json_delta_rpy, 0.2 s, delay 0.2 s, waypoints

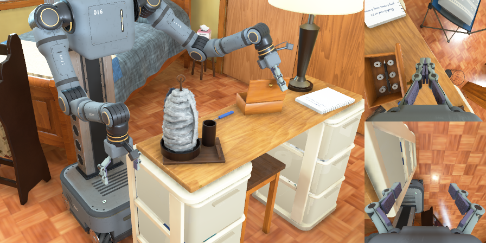R 531 -216 696, 0 0 -100, 0 -100 0, 106. L 623 469 854, 47 23 -85, 79 -54 29, 0. Camera 1394 -670 1462, -67 55 -51, 63 78 1

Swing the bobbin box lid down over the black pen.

{"right": {"position": {"x": 0.0, "y": 0.2, "z": 0.2}, "rotation": {"roll": 0.1, "pitch": -0.1, "yaw": 0.0}}, "left": {"position": {"x": -14.9, "y": 5.6, "z": 5.0}}}
